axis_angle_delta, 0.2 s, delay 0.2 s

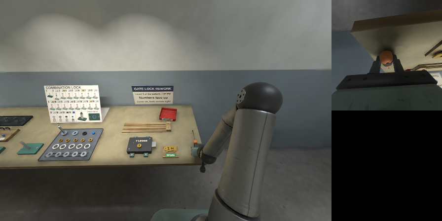R 472 -51 20, 63 0 -77, 0 100 0, 32. Camera 18 151 750, 76 1 -65, 1 -100 0

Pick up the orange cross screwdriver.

position: 0.0 0.4 8.1; rotation: -0.08 0.86 0.50 17.1; gripper: 2.3
